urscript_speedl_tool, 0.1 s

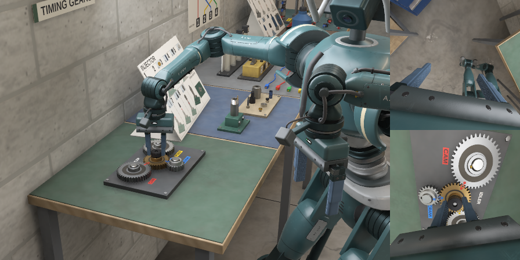R -121 725 1398, 0 100 0, -100 0 5, 33. L 223 501 806, 0 100 0, -29 0 96, 110. Base. Camera 789, 0 42 91, 100 0 0

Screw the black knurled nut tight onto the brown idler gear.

speedl(in_tool([0.000, 0.000, 0.000, 0.00, 0.00, -0.07]), a=5) # right
rq_move(155) # right
speedl(in_tool([0.000, 0.000, 0.000, 0.00, 0.00, 0.00]), a=5) # left
rq_move(0) # left
set_base([0.000, 0.000, 0.00])
